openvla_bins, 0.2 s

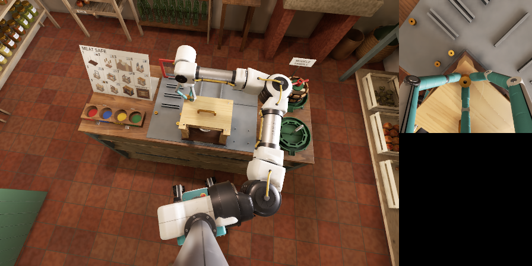R -58 -196 996, -1 35 94, 100 -9 4, 16, tips 0 -15 198, 12 7 198, -12 7 198. Base. Camera 1072, 0 -36 -93

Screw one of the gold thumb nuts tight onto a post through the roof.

128 128 128 128 128 128 2 128 128 128 128 128 128 128 128 128 128 128 128
